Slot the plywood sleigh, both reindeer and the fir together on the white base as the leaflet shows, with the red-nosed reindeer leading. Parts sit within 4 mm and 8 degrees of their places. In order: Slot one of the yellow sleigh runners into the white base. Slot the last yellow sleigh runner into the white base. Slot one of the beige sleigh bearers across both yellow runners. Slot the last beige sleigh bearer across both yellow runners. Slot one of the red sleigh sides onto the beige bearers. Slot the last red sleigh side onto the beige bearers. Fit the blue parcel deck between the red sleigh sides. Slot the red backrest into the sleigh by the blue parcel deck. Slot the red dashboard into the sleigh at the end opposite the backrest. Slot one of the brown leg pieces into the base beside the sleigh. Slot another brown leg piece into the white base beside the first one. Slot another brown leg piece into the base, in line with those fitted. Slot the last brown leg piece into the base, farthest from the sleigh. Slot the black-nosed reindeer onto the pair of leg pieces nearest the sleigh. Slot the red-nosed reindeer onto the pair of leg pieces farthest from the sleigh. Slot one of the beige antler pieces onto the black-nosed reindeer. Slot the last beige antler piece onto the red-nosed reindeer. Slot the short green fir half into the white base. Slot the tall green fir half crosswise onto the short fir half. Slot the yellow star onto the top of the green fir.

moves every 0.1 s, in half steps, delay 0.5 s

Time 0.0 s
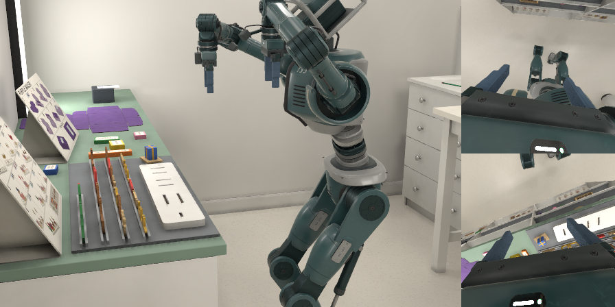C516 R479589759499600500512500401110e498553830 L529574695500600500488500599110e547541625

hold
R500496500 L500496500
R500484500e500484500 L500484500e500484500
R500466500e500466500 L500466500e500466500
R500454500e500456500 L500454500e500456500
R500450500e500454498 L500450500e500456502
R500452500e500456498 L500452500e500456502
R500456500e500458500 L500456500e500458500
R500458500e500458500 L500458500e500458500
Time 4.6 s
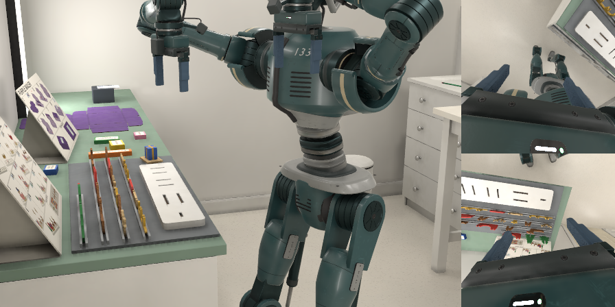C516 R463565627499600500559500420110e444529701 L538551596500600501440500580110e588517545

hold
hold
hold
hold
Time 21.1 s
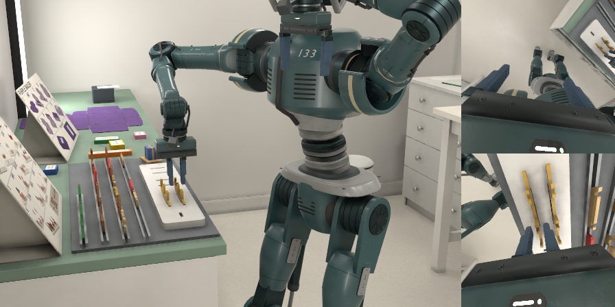C516 R460638663500600500404500473023e447559732 L541551588500600500437500577110e594517538

R438540482e485506465
R465536491
R484522495
hold
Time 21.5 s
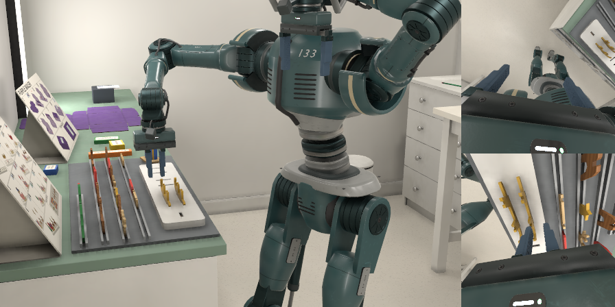C516 R443633658500600500404500473023e447556731 L541551588500600500437500577110e594517538

hold
hold
hold
R500514500
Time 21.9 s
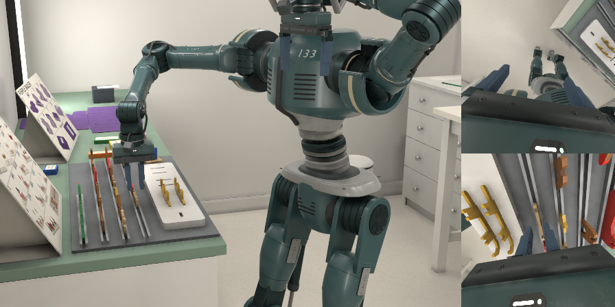C516 R431641654501600500404501473023e443557723 L541551588500600500437500577110e594517538

R500530500
R500534500
R500526502
R500516502
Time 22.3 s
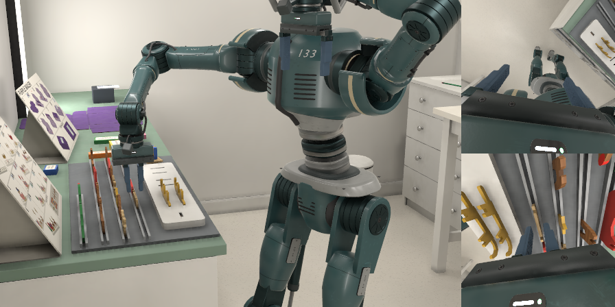C516 R431641654500600500404500473023e443558722 L541551588500600500437500577110e594517538

hold
hold
R500498498500500500478
hold
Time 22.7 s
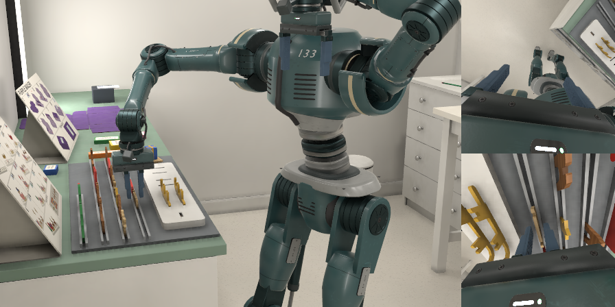C516 R431647654500600500404500473023e442559721 L541551588500600500437500577110e594517538

R500500500
hold
hold
hold
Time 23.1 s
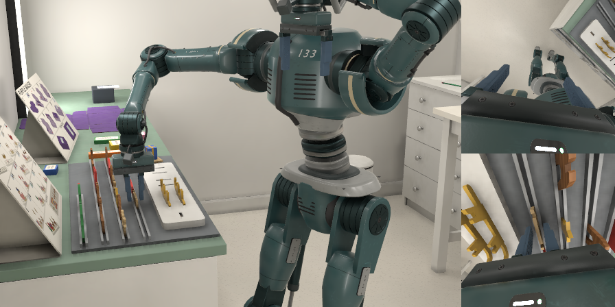C516 R431648654500600500404500473023e442560721 L541551588500600500437500577110e594517538

hold
hold
R500480500
R502458500500502500500
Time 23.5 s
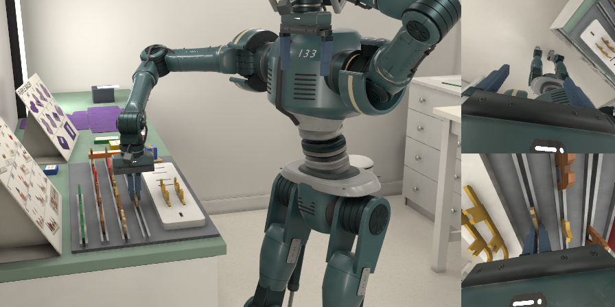C516 R431648654500600500404500473005e442560721 L541551588500600500437500577110e594517538

R510444497500516500500
R520444494500534500500
R535454491502556500500
R547466488502574500500e500486498 Le498500500
R553474487502582500500e497488494
R553478487500584500500e497494492
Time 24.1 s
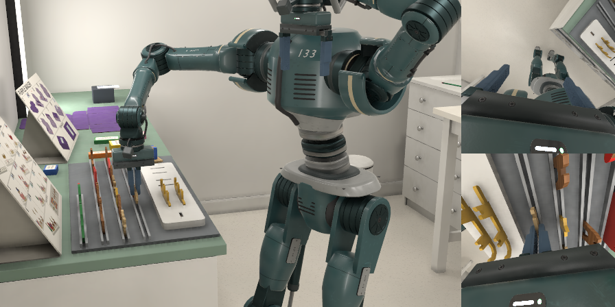C516 R432642654500600500403500475005e443559722 L541551588500600500437500577110e594517538

R553484487500586500500e495500490
R551488487500586498500e497498484
R553492487500586498500
R551498487502582500500
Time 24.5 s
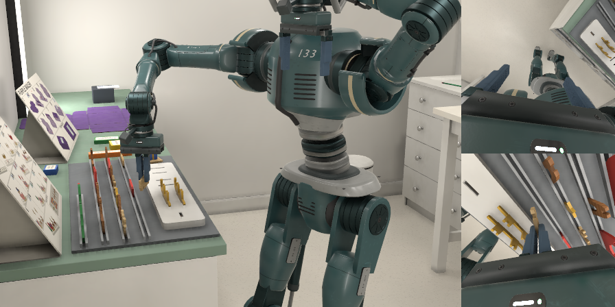C516 R440633652500600500402500520005e443556724 L541551588500600500437500577110e594517538

R541510490502568500500
R528520493500548500500
R516516497500526498500
hold
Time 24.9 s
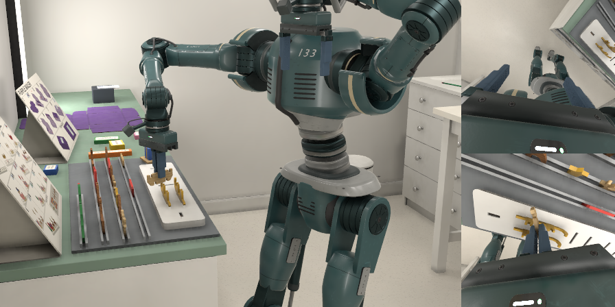C516 R451630649500600500433500574005e442555722 L541551588500600500437500577110e594517538

R500500500500502500500
R500500500
hold
hold
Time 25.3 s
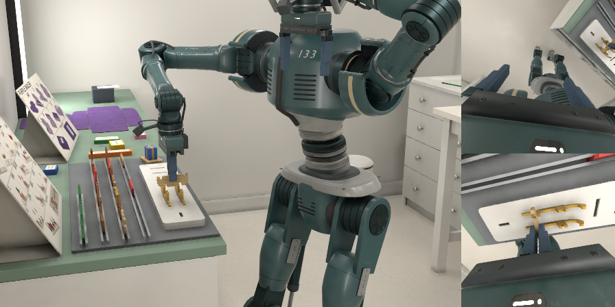C516 R459632647500600500471500596005e441557718 L541551588500600500437500577110e594517538

hold
R500502500
R502506500500500502500
R502510500
R502512500
R500512500
R500512500
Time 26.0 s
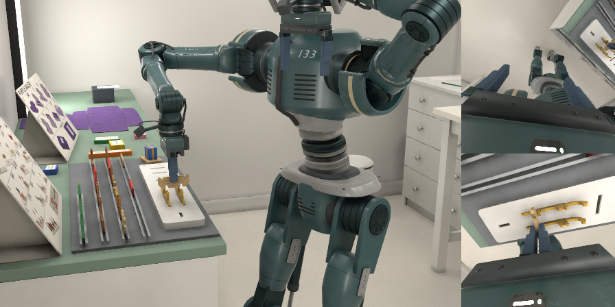C516 R459632647500600500473500596005e441557717 L541551588500600500437500577110e594517538

R500512500
R500512500
R500512500
R500510500
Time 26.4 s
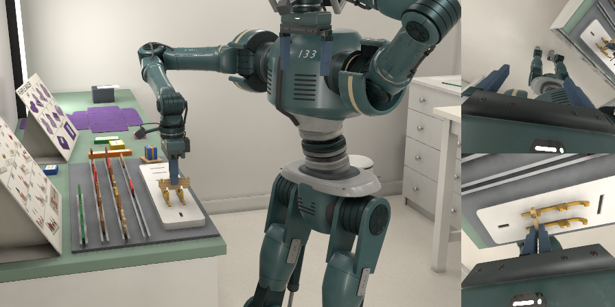C516 R460634647499600500473500596005e441558716 L541551588500600500437500577110e594517538

R500510500
R500512500
R500510500
hold
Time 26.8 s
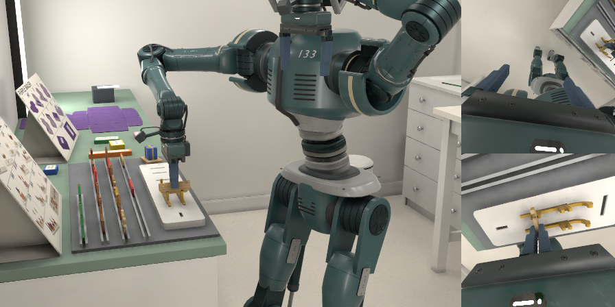C516 R460637647499600500473500596005e440559716 L541551588500600500437500577110e594517538

hold
R500500500
hold
hold
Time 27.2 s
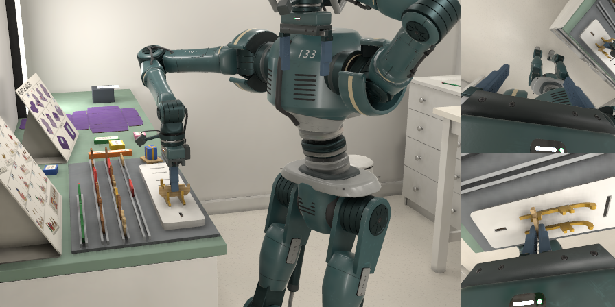C516 R460639647499600500473500596005e440560715 L541551588500600500437500577110e594517538

hold
R500500500500500500517
hold
hold
hold
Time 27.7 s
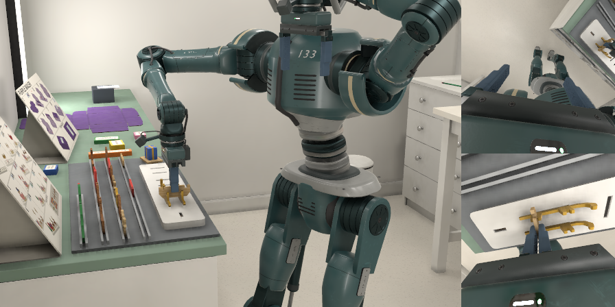C516 R460639647499600500473500596005e440560715 L541551588500600500437500577110e594517538

R500498500
R500480500
R496456504500502500500
R484448528500514500500
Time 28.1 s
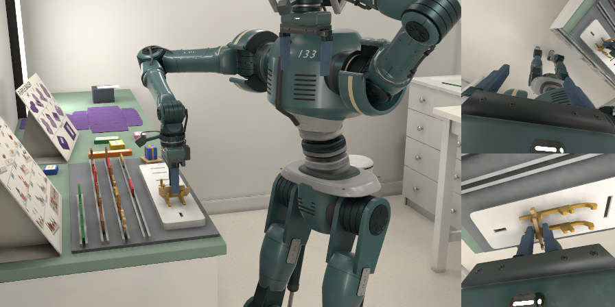C516 R460639647499600500473500596022e440560715 L541551588500600500437500577110e594517538

R469454559500526500500
R454470587500536500500
R447488599500544500500
R443500606500548500500
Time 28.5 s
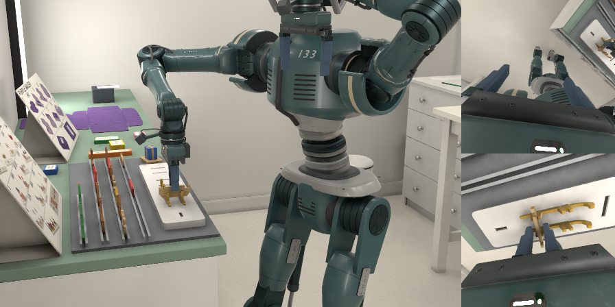C516 R460636647499600500473500596022e440559716 L541551588500600500437500577110e594517538

R444504608502548500500
R442506608502546500500
R443506606500546500500
R442508608500548500500e571506552
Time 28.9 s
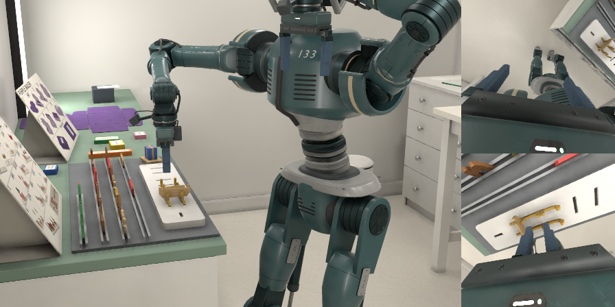C516 R452628661499600500494500600022e447557731 L541551588500600500437500577110e594517538

R441510606502546500500e558508541
R441512606502546500500e549506532
R442512608502546500500e540508522
R443512606500546502500
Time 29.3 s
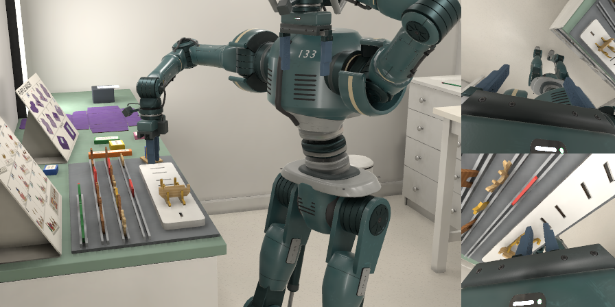C516 R440629684500600500529500596022e463558752 L541551588500600500437500577110e594517538

R443514606500546502500
R442518608502548500500
R441518606502546500500
R445522601502544500500e489506493
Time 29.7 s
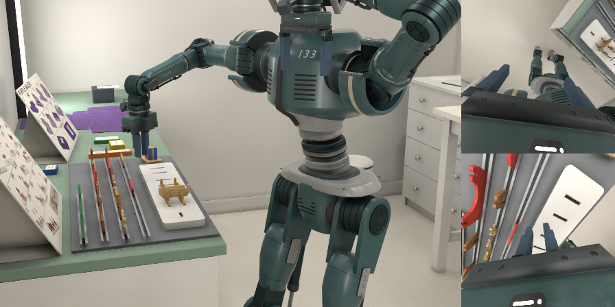C516 R427631708500600500561500580022e476559761 L541551588500600500437500577110e594517538

R449524595500542502500
R459526574500532502500
R474528547502520500500
R486520521502510500500
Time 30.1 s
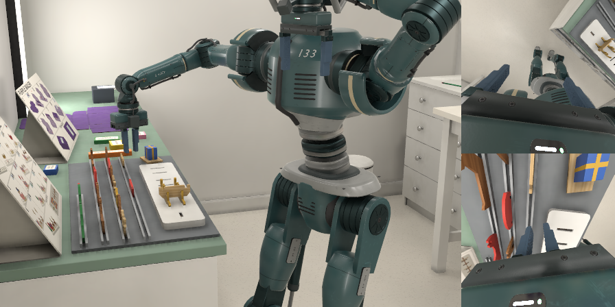C516 R415634731500600500584500554022e480560763 L541551588500600500437500577110e594517538

hold
hold
hold
hold
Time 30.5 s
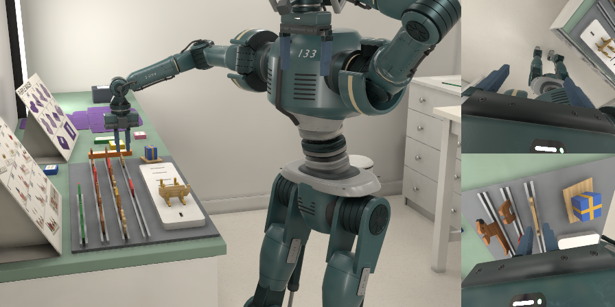C516 R406640749500600500596500529022e477560761 L541550589500600500437500577110e594517538

R500516498
R500530498
R500532500
R500528500
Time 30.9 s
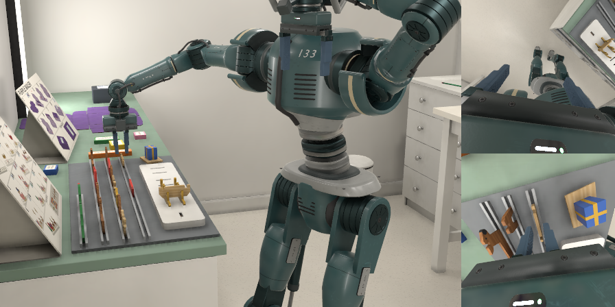C516 R404641751500600500596500526022e474560760 L541551588500600500437500577110e594517538

R502516500
hold
hold
R500500500500500500478
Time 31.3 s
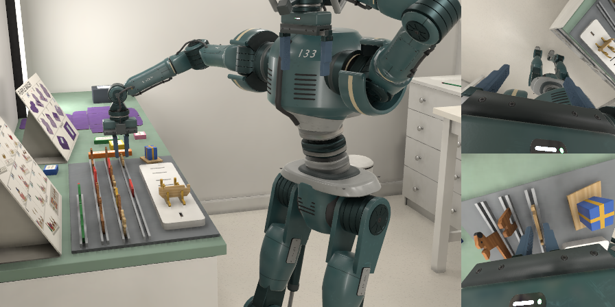C516 R404645751500600500596500527022e473560759 L541551588500600500437500577110e594517538

hold
hold
hold
hold
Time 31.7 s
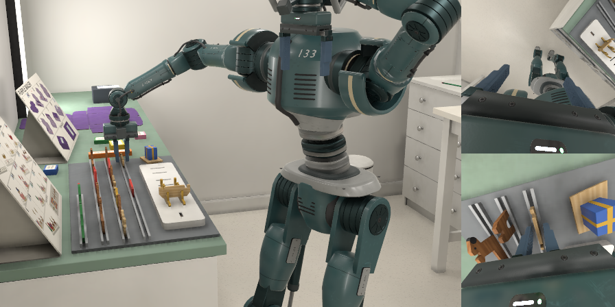C516 R405648751500600500596500527022e471560758 L541551588500600500437500577110e594517538

hold
hold
hold
R500478500
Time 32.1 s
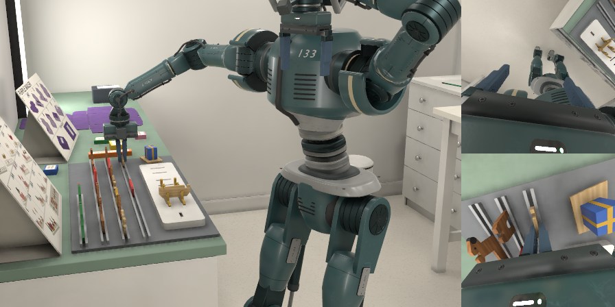C516 R404648751500600500596500527005e471560758 L541551588500600500437500577110e594517538

R502458498500498500500
R510450481500490500500
R522452460500480500500
R540460430500466500500e534506519
R554470407500452500500e530508515
R561476396498446500500
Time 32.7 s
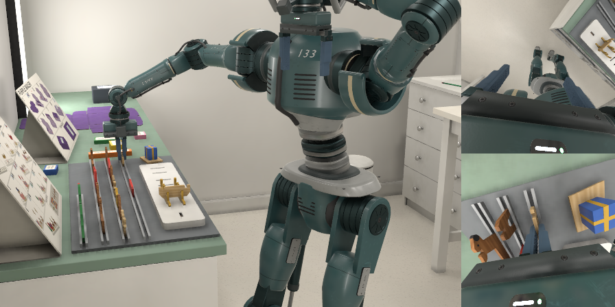C516 R404645750500600500596500527005e472559758 L541551588500600500437500577110e594517538

R562480392498446498500
R563484394500446498500
R562486392500446498500e485498493
R562490392498446498500e477502488
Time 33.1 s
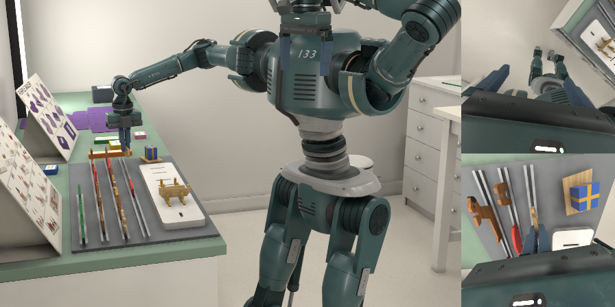C516 R411636739499600501589500545005e479560762 L541551588500600500437500577110e594517538

R562490392498446498500e464498481
R564490392500444498500e451496470
R562492392500446498500
R562496390498446500500
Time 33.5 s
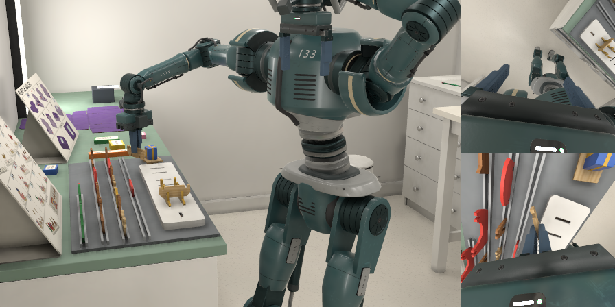C516 R424632716499600501564500577005e481559764 L541551588500600500437500577110e594517538

R562498392498446500500
R561502396500446498500
R557506402500450498500
R543516426498462498500
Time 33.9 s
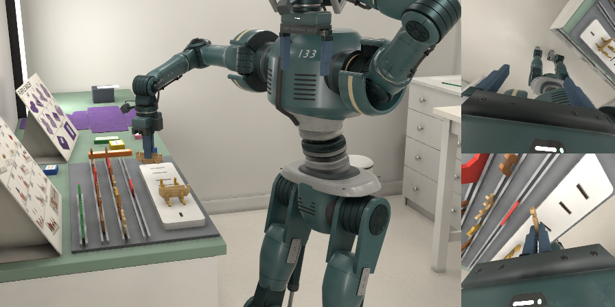C516 R437629693500600501528500596005e473559759 L541550589500600500437500577110e594517538

R528522455498476500500
R512516481
hold
hold
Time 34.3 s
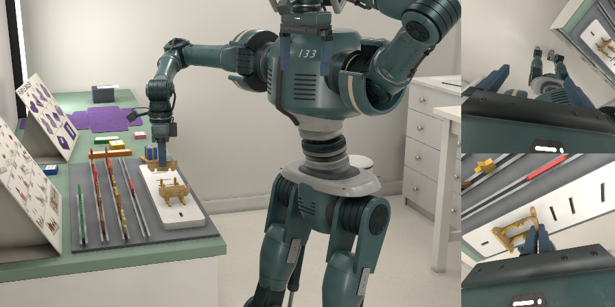C516 R451629670500600501488499599005e457557745 L541551588500600500437500577110e594517538

hold
hold
hold
hold
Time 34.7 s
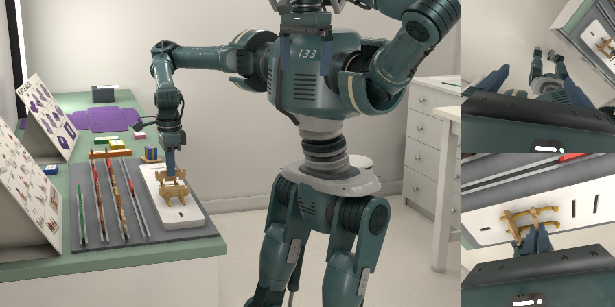C516 R456633661500600500473500596005e448558734 L541551588500600500437500577110e594517538

R500502500
R500506500
R500510502
R500512502
R500512500
R500512500
R500512500500498500500
R500512500
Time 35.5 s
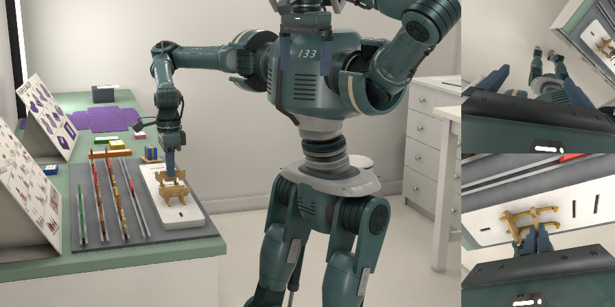C516 R456633661500600500474500596005e448558734 L541551588500600500437500577110e594517538

R500512500
R500512500e495494492
R500510500e497498492
R498508500e500504496
